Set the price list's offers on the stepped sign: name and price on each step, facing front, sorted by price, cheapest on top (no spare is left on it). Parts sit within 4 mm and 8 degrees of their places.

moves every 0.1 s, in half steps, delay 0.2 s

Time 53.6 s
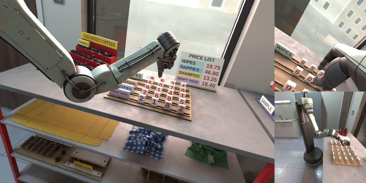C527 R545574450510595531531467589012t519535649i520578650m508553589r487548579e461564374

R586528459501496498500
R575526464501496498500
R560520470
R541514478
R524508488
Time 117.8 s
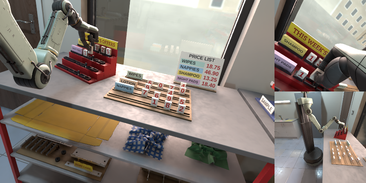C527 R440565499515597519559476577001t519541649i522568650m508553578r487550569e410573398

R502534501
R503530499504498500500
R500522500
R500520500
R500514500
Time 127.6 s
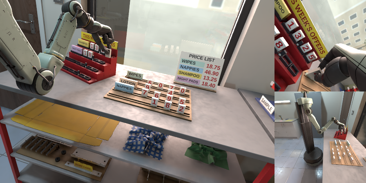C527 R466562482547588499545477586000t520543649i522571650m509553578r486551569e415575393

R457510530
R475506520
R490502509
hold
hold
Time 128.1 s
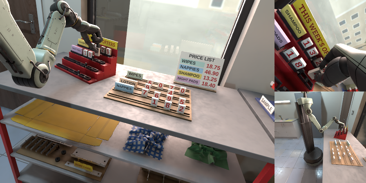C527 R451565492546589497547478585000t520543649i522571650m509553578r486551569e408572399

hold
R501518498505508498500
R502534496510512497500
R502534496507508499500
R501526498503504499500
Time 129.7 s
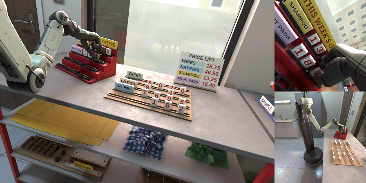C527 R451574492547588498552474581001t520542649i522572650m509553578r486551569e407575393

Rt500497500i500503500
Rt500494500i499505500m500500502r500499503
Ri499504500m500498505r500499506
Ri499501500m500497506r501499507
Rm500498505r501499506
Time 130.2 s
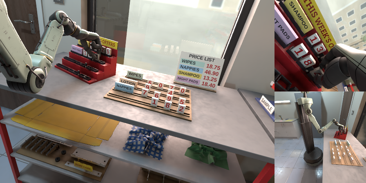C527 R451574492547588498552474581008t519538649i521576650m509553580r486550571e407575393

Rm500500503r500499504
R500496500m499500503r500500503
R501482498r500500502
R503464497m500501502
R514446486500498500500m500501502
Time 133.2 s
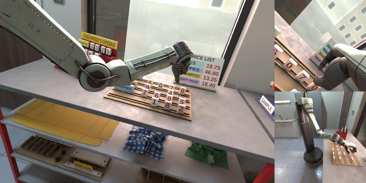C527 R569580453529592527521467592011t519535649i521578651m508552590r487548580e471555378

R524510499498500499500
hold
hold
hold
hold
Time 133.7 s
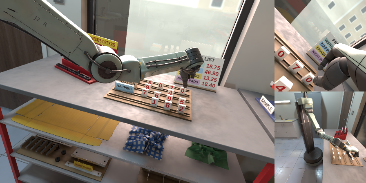C527 R578583452528592527520467592011t519535649i521578651m508552590r487548580e480546378

hold
R499500502
hold
R499498502
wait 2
R500518500
R499534502
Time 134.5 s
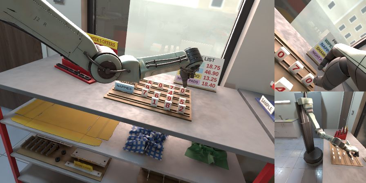C527 R577583452529592527520467592011t519535649i521578651m508552590r487548580e480546378

R499538502
R502532501t500503500i500497500
R500524500t500506500i500493500
R500514500i501493500
Rt500505500i501493500
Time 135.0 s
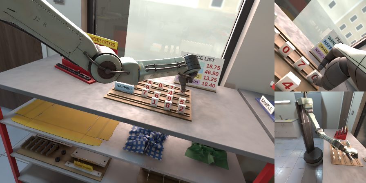C527 R578591453528592527520467592010t519535649i521577651m508552590r487548580e480546378

Rt500505500i501493500
Rt500502499i500497499
Rt501506498i501494497m500500498r500500498
R500498500t501508497i501494497m500499496r500500496
R500484500t501508498i501493498
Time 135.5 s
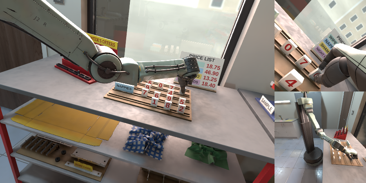C527 R578592453529592527520467592001t519540649i521569651m508552590r487548580e480546378

R498464499m500500496r500500496
R494442500500502500500m500500496r500500497
R487428499m500500496r500500497
R473422502499504502500m500500496r500501497
R457424504499506502500
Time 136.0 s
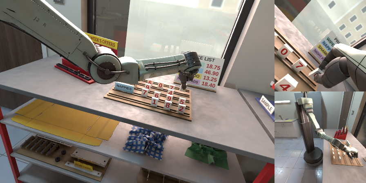C527 R577585452529592527521467592000t519541649i522568650m508552584r487549574e479547378

R439434507497506501500m500501497r500501498
R425446510497506501500
R412456514499508502500m500501498r500501498
R404466517498508504500
R397474519497508503500
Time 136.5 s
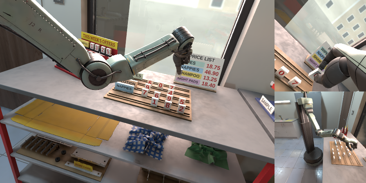C527 R563566454530592524525468591000t519541649i522568650m508553579r487550570e471555379

R395480520497510503500
R394488521497510503500
R394492521497508501500
R396494522497508501500
R395498524497510503500
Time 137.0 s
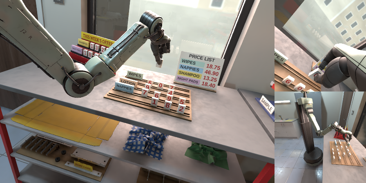C527 R536559459530593520534470589001t519541649i522568650m508553578r487551569e455566382

R395502524497510503500
R395502524497508503500
R394504526497508503500
R395506529497508503500
R398508534497508501500
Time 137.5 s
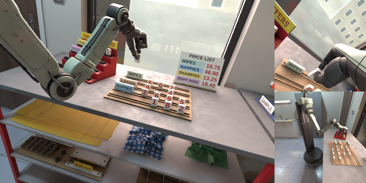C527 R507558465531594515543472586001t519541649i522568650m508553578r487551569e438573385

R400512539497508501500
R403514542497508501500
R406516546497506503500
R415516545498506504500
R427514541499504502500
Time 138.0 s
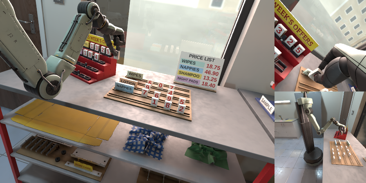C527 R479560475531594511550474583001t519541649i522568650m508553578r487551569e424575388

R443512533
R460510525
R479504515
R493502506
hold
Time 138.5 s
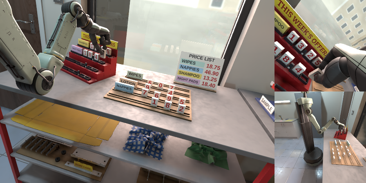C527 R461564485530595508553476581001t519541649i522568650m508553578r487551569e415575392

R501500498500502500500
hold
hold
R500502500
R502516501502500501500
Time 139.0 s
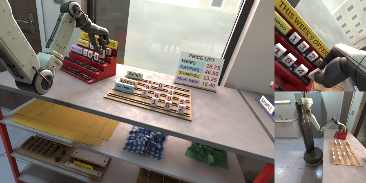C527 R460565486530595508554476581001t519541649i522568650m508553578r487551569e415575393

R502532501504502500500
R502534501
R500526500
R500522500
R500518500
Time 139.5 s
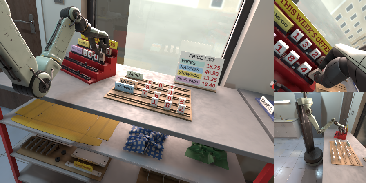C527 R460570486531595510554474580001t519541649i522568650m508553578r487551569e414577389

R500510500
hold
hold
hold
hold
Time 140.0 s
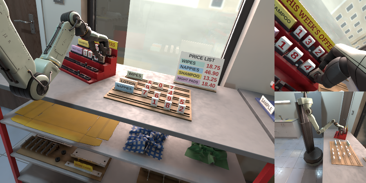C527 R460574486531595510554474580001t519541649i522568650m508553578r487551569e413578387

hold
R501502498
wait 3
Rt501504499i501497499
Rt500499500i500499500
Ri500501500
Rt500499500
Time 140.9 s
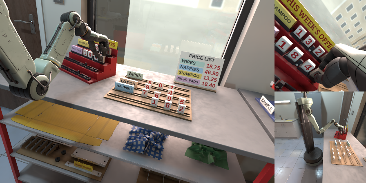C527 R460574486531595510554474580001t520541649i522568650m508553578r487551569e413578387

Rt500499500i500501500
Rt500499500i500501500
Rt500495500i499505500m500500501r500500501
Rt500494500i499507500m500500502r500499505
Rt500497500m500497505r500499506
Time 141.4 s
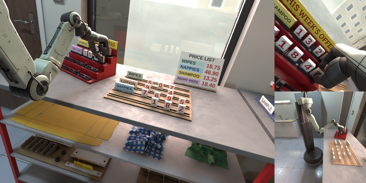C527 R460574486531595510554474580004t519539649i522570651m508553578r487551569e413578386

Rm500499508r500499507
Rr500499505
Rm500502504r500499504
R501490498m500500503
R500476496m499500503
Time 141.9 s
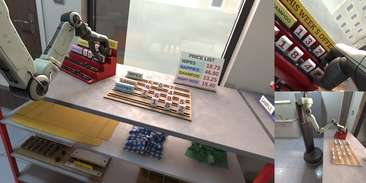C527 R460574486531595510554474580011t519535649i521577651m508552586r487549578e413578386

R505458489502498501500
R510442480502494501500
R525438471503492503500
R541446469502492505500
R559464472504490506500
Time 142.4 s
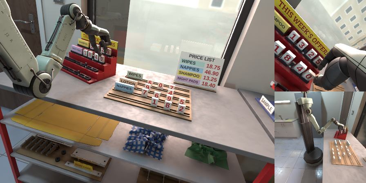C527 R462563483530595512552473581011t519535649i521577651m508552589r487548579e415576389

R573484480507488505500
R583506488507486505500
R591526500506482507500
R591544511508482507500
R587554520510482508500
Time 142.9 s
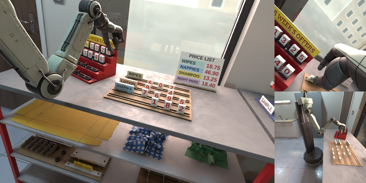C527 R477558477524595519545472585011t519535649i521577651m508552590r487548579e426575388

R583560525510482506500
R577564529508484506500
R568562530507486505500
R558554528507490503500
R545546523506494502500
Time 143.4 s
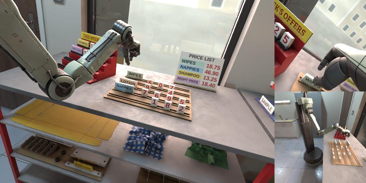C527 R501572483513595529531469590011t519535649i521577651m508552590r487548579e438573385

R530532517
R515520511
R504508506501500498500
hold
R500500500
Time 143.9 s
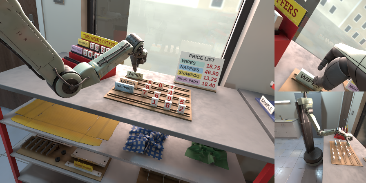C527 R512583489509594532527466590011t519535649i521577651m508552590r487548579e444570387

hold
R500510500
R498526504
R498534504
R499536502
R500530500t500504500i500495500
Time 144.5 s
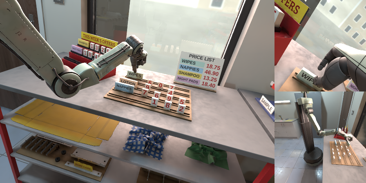C527 R512586489510594533527466590011t519535649i521577651m508552590r487548579e443570386

R498520499t500506500i500493500
R499510497t500506500i501493500
Rt500505500i501493500
Rt500501500i501493500
Rt500503499i501495498m500500499
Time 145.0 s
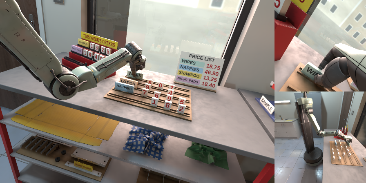C527 R511593489510594533527466590003t519540649i521571651m507552590r487548579e442571385

Rt501507497i501493496m501500496r500500497
R499490502t501509497i501495497r500500496
R499472502t501509498i501493498m500500496
R494450498m500500496r500500497
R487434490500502500500i501492498m500500496r500500497
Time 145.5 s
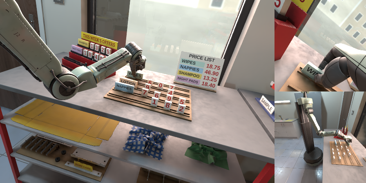C527 R511592489510594532527466590000t520541648i522568650m508552586r487548577e442571385

R473418482499506502500
R458410476497506501500m500500496r500501497
R443414475497506501500
R431420474497508501500
R419432476497510503500m500501499r500501498
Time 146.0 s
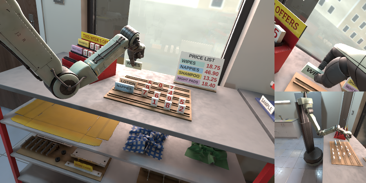C527 R506573486511594532530466589000t519541649i522568650m508552581r487549572e442571386

R409442480497510503500
R399456487497510503500
R395470494497510503500
R391482503495510502500
R390494511495510502500
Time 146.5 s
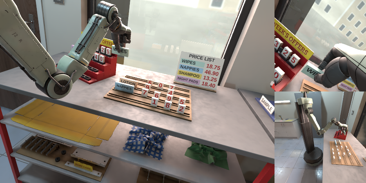C527 R483555480512595529539468587000t519541649i522568650m508553578r487550569e433573388

R388504519497510503500
R392512525497508503500
R395520530497508503500
R399528535497510501500
R404532539497510501500
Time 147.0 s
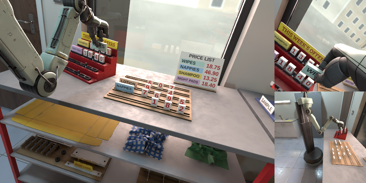C527 R453554483513596525548471583000t519541649i522568650m508553578r487550569e418575391

R405536543497508503500
R408538546499508502500
R411542548499508502500
R419540545499506502500
R430536540499504502500
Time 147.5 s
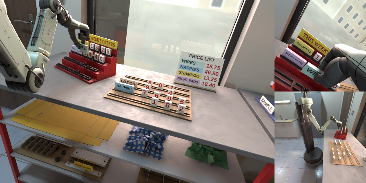C527 R426564495514597522556474579000t519541649i522568650m508553578r487550569e405575394

R443530533
R460522523
R478512512500500500500
R491504505
hold
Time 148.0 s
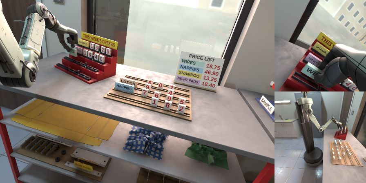C527 R409573505514597520559476577000t519541649i522568650m508553578r487550569e397573397

R500498500502500501500
hold
R501500498
R502510501497500503500
R503526503491500507500
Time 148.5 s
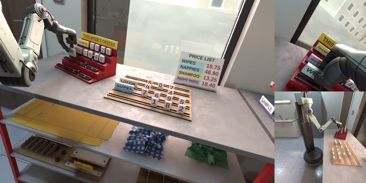C527 R408573506514597520559475577000t519541649i522568650m508553578r487550569e397573397

R502532505489500506500
R501528503
R500524500
R501520498
R500514500
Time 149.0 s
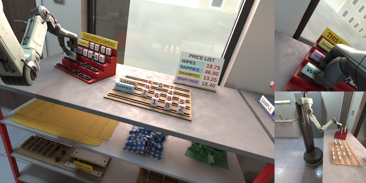C527 R408579506510598515560482578000t519541649i522568650m508553578r487550569e398572398

hold
hold
hold
hold
hold
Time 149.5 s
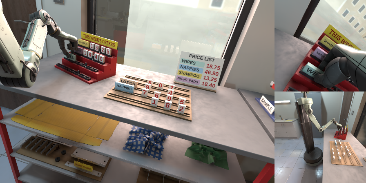C527 R408583506511598515560482578000t519541649i522568650m508553578r487550569e398573397

Rt501504499i500497499
Rt499500500i500499500
R501500498t500499500i500501500
hold
Rt500499500i500501500
R500500500t500499500i500501500
